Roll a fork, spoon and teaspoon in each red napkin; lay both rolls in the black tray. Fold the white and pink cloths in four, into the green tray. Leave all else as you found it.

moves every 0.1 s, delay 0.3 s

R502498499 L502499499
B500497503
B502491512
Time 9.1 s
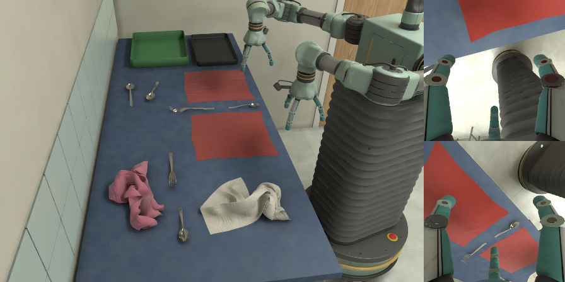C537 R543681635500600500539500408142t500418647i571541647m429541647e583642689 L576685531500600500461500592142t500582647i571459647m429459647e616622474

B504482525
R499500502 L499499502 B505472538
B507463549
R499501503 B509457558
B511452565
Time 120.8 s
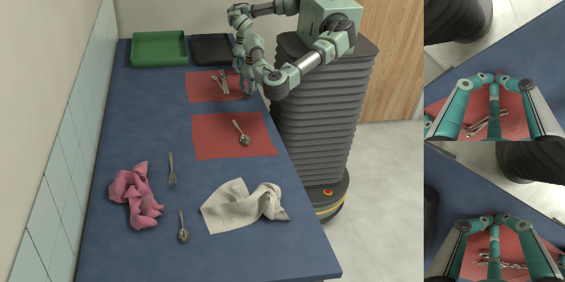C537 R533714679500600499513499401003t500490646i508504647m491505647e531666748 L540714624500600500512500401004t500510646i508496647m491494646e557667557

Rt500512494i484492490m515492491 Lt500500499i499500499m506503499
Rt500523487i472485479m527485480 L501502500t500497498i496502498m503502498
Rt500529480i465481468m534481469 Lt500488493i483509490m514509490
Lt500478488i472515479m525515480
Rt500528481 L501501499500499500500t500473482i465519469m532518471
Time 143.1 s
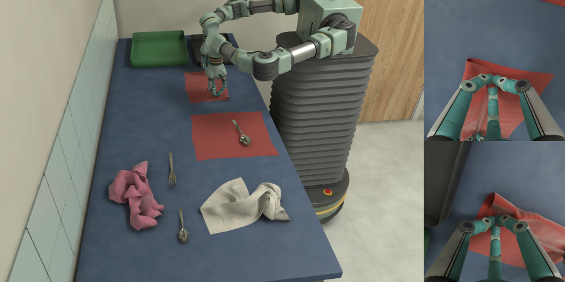C537 R494712678500600499513499401000t500494646i507504648m493507647e527657741 L502712619500600500439500421000t500505645i507496648m493493647e548652565

R501498502i521512502m480510502 Lt500522503i522486502m478488503
R500496501t500494500i510506501m491505501 L501496500t500508500i510494501m490495501
R499494502m498501500 L500494499t500501500i502499500m498499500
Rt500501500
Ri499500500 Lt500499500
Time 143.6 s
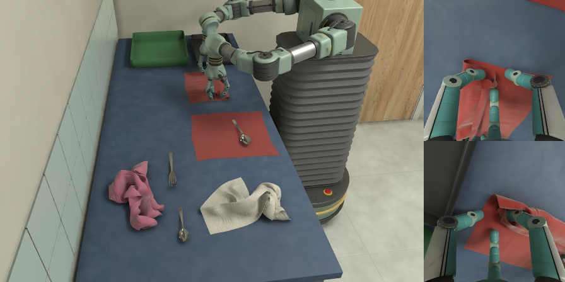C537 R493712679500600499513499401047t500467647i526515646m473515646e527657742 L501712618500600500439500421047t500533647i526485646m473484646e548652565

R501498500 L501498500
Ri499499500
hold
L501498500
R501494500500498500500 L501495500
R500490500500495500500 L500492500
R499486500500493500500 L500489500
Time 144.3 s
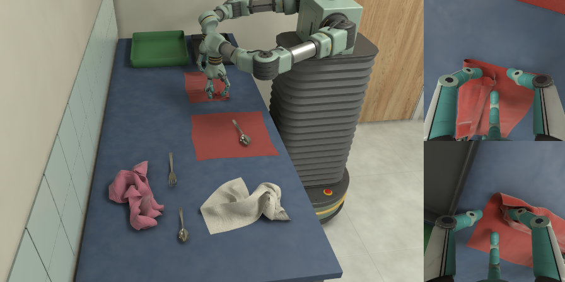C537 R493710680500600499513499401050t500467647i529516646m471517647e527656742 L501711618500600500439500421051t500533647i529483646m471483646e548651565

R498484500500492501500 L500487500
R498483500500491501500 L500486500
R497484500500490500500 L499486500
R494487499500489500500 L497487500
R490492498500488500500 L494488500
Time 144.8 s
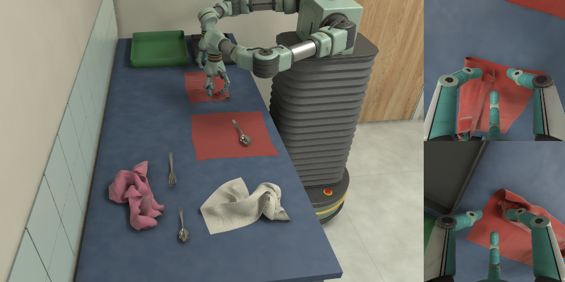C537 R492706680499600499522499402050t500467647i528516646m471517647e526653742 L500707617500600500439500421051t500533647i529483646m471483646e548649565

R486496497500487500500 L490491499
R484499496501486500500 L486494499
R483500495500485500500 L483498498
R483500495500485501500 L481500498
R482501496500485501500 L480501498
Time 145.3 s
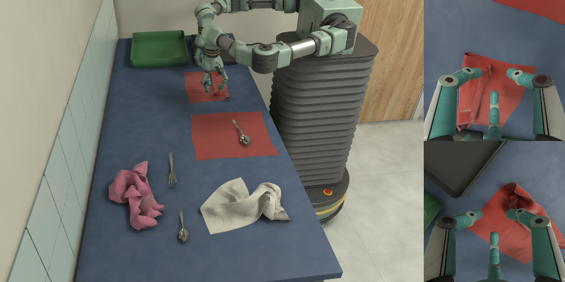C537 R487702679500600499540499408050t500467647i528516646m471517647e525648740 L497702617500600500439500421051t500533647i529483646m471483646e547645566

R483501496500485501500 L481501499
R484501496500486500500 L482501499
R485500496500487500500 L483501498
R486500496500488501500 L485500499
R488499496500489501500 L486500499
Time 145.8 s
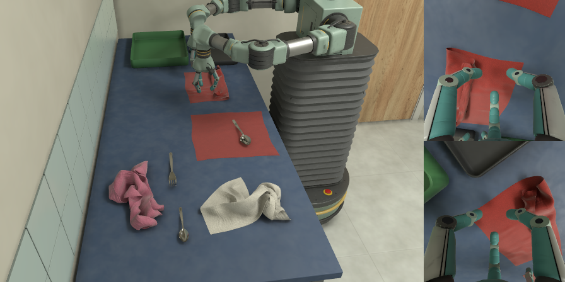C537 R479703677500600499561500420050t500467647i528516646m471517647e523646733 L488703617500600500439500421051t500533647i529483646m471483646e544644572

R490500497500490501500 L488499499
R491500497500491500500 L489500499
R492500498500492500500 L491500499
R493499498500493500500 L492500500
R496499499 L495499499
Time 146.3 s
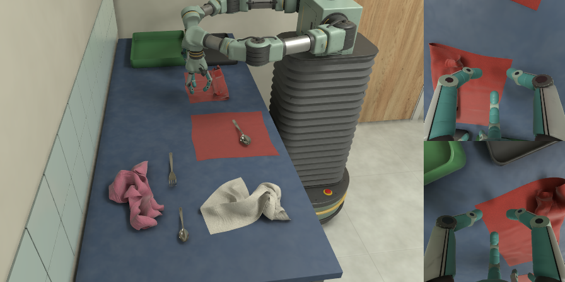C537 R472703675499600499574500433050t500467647i528516646m471517647e522644727 L480704616500600500439500421051t500533647i529483646m471483646e541643579

hold
hold
hold
hold
hold
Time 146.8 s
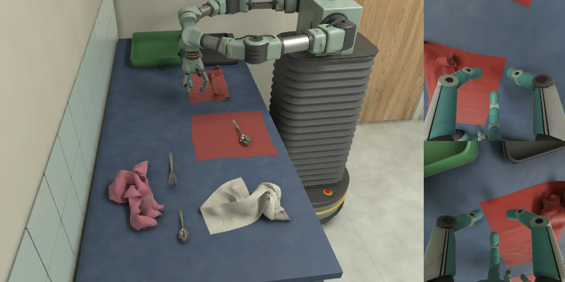C537 R469704674500600499579500439050t500467647i528516646m471517647e522644723 L477704616500600500439500421051t500533647i529483646m471483646e540643582

R501500500500499500500t500502499i497499499m503498499 L501500500500502500500t500498499i498501499m503501499
R500501500500497500500t500508498i490495497m510494497 L501501499500503500500t500491498i490506497m511506497
R499502501500496500500t500503499i497498499m504498499 L501502499500504500500t500497499i497502499m503502499
R499502501500496501500t500508498i491494497m509495497 L500502499500504501500t500491498i489506497m511506497
R499502501500495501500t500497502i504502502m496503502 L500502498500505501500t500503501i504498502m496498502
R498503501500495500500t500496502m495503502 L500503498500505500500
R498504501500494500500 L499504498500506500500
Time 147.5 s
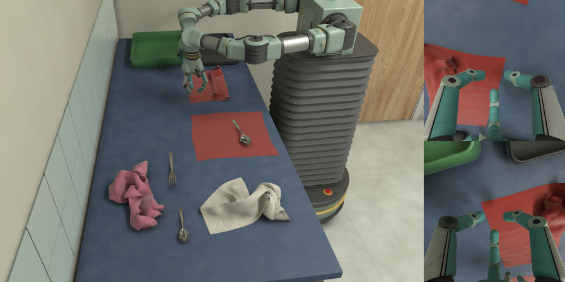C537 R469705675500600499581500442038t500472645i523513645m477513645e522644722 L477705615500600500436500423038t500528645i523487645m477487645e540643583

R498504501500493500500 L499505498500506500500t500502501
R497504502500493500500 L498505498500507500500
R497505502500493500500 L499504498500507500500
R497505501500493500500 L499504498500508500500
R498505501500493501500 L499504498500507500500
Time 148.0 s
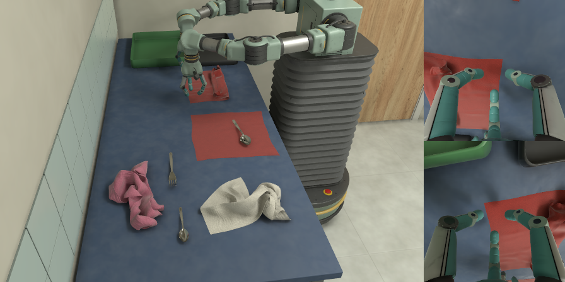C537 R467707675500600499586500450045t500469647i526515647m474515646e522645721 L476707614500600500430500429045t500531646i526485646m474485647e540644583

R498504501500494501500 L499505498500506500500
R498505501500495500500 L500505498500505500500
R499506501500496500500 L501507499500504501500
R501508500 L501508499
R502509500 L501509499
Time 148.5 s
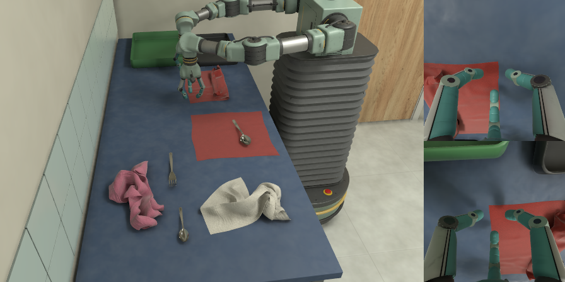C537 R465710675500600499591500460045t500469647i526515647m473515646e522646719 L474710613500600500422500438045t500531647i527485647m474485647e539646585

R502508500 L502508500500500500500
R502505501 L502505501
hold
hold
Ri501501501
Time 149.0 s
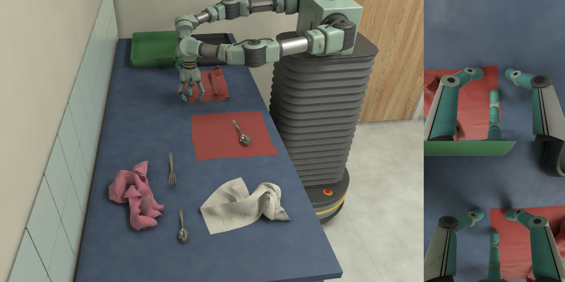C537 R464714675500600499592500461045t500469647i526515646m473515646e522648718 L474714613500600500421500439045t500531647i527485646m474485647e539648585

Ri502501501
R502501500t500505500i498498501m503498500 Lt500496500i497501500m503502500
R503501499i497498500m504498500 L503500501t500495500i496502500m504502500
R504501498t500506500i496498500m504498500 L503500503t500495500m504502500
R504501497t500506500i496498500m504498500 L504500503t500495500i496502500m504502500
R505501497t500506500i496498501m504498500 L504500504t500495500i496502500m504502500
R506500497t500506500m504498500 L505500504t500495500m504502500
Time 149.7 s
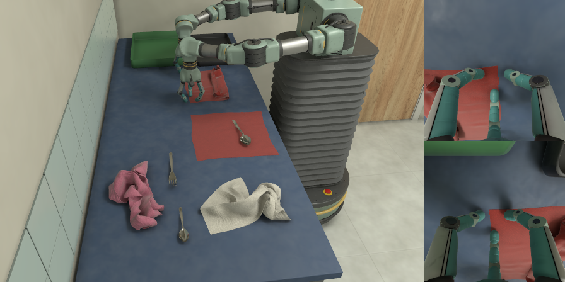C537 R465714675500600499592500461040t500473647i524514646m475514647e522648718 L474714614500600500421500439040t500528647i525486646m475486646e539648586

R506500497t500506499i496498500m504498500 L504500504t500495500i496502500m504502500
R505501497t500506500i496498500m504498500 L504500504t500495500m504502501
R505500497t500505500i496498500m504498500 L504500504t500495500i497501501m504501501
R505500497t500505500i496499500m504498500 L505500504t500495500i497502501m504501501
R506500497t500505500i496499500m504498500 L505500504t500495500i496502500m505502500
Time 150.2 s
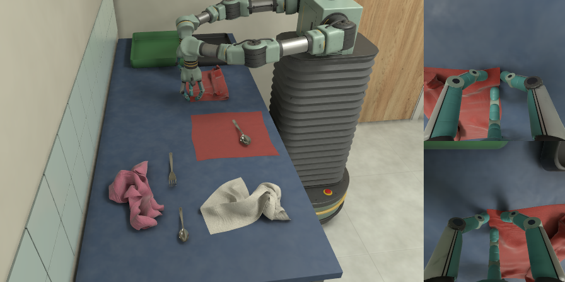C537 R466714674499600499592500462026t500482647i519510646m479511647e522648718 L475714615500600500421500439027t500520647i519489646m480489646e539648586

R505500497t500505500i497499500m504498500 L504500504t500495500i496502500m505502500
R505500497t500505500i497498500m504498500 L504500504t500495500i496502500m505502500
R505500497t500505500i497498501m504498500 L504500504t500495500i496502500m505502500
R506500497t500505500i497498501m504498500 L504500504t500495500i496502500m505502500
R505500498t500505500i496498500m504499500 Lt500495500i496502500m504502500
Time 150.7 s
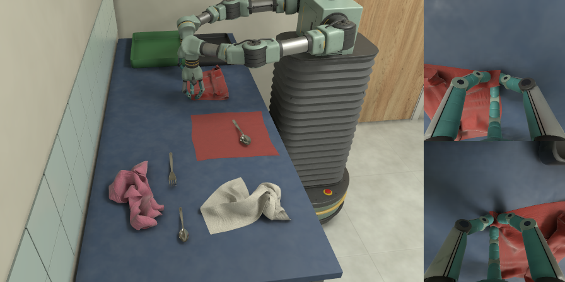C537 R467714672499600499592500462012t500490647i513507646m485508646e522649718 L476714617500600500421500439013t500512647i514492646m487493647e539648585

Rt500506499i496498500m504498500 Lt500494499i496502500m505502500
Rt500504499i495497500m505498500 Lt500493499i495502500m501500500
Rt500502498i499499499m506497499 Lt500497498i494503499
Rt500502498m507496499 Lt500498498i493503499m501501499
Rt500505498i496498498m504498498 L502502500t500489495i489506494m511507494
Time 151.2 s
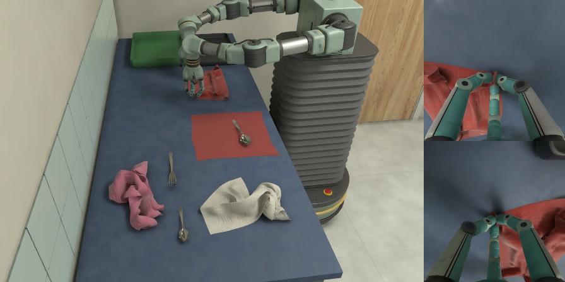C537 R468713671499600499592501461004t500495648i510506647m489506647e522649718 L477714619499600500421500439003t500507648i510495647m491495647e539648586

Rt500518490i480489487m519489487 Lt500476486i475514480m527516480
Rt500530480i467481472m532482471 Lt500465474i463521463m538522463
Rt500536470i459476457m540477457 Lt500464470i461523457m539524457
Ri460476458
Rt500535471m539476458 L502501500
